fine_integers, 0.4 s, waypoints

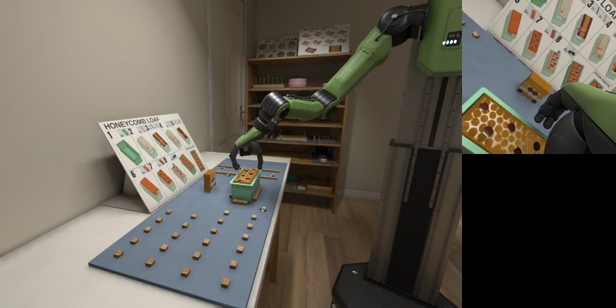R 485 -495 103, -14 3 -99, 34 -94 -8, 65, tips 15 6 124, 24 87 126, 6 87 125, -10 40 66. Base. Camera 1085 -89 330, -76 -61 -25, -62 78 -1
48451,-49524,10302,-30318,-5435,2113,6545,1528,616,12434,2354,8652,12554,631,8670,12535,-998,4029,6579,0,0,0

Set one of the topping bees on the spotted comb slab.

48498,-49525,11989,-30389,-5419,2235,6556,1535,604,12438,2351,8673,12553,627,8691,12538,-997,4017,6577,0,0,0
